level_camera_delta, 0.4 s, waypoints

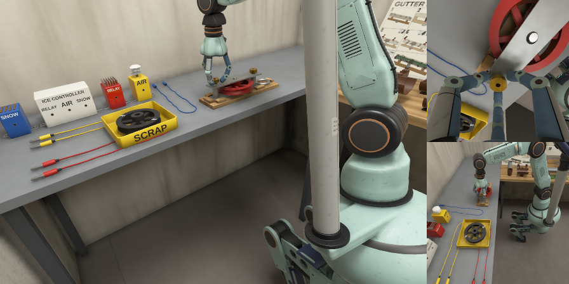R -17 290 889, -5 100 3, 61 5 -79, 36, tips 0 -26 145, 22 13 146, -23 14 146. Base. Camera 1180, -4 53 85, 100 8 0

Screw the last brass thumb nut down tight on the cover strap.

R500499499498500497509t500496501i504502500m497502501 B500500500
